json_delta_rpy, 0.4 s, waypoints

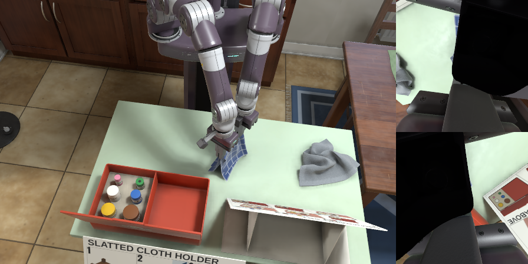R 512 17 135, 5 3 -100, 64 77 5, 3. L 421 88 135, 5 -1 -100, -63 -77 -2, 3. Base. Camera 1152 -98 1155, -58 3 -81, 1 100 3

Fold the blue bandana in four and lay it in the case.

{"right": {"position": {"x": -2.0, "y": -30.9, "z": 80.9}, "rotation": {"roll": 3.6, "pitch": -3.4, "yaw": -18.9}, "grip": 0.06}, "left": {"position": {"x": 29.1, "y": -3.8, "z": 79.5}, "rotation": {"roll": 1.3, "pitch": -5.0, "yaw": -18.9}, "grip": 0.05}, "base": {"forward": 0.0, "left": -0.1, "turn_left": 0.0}}
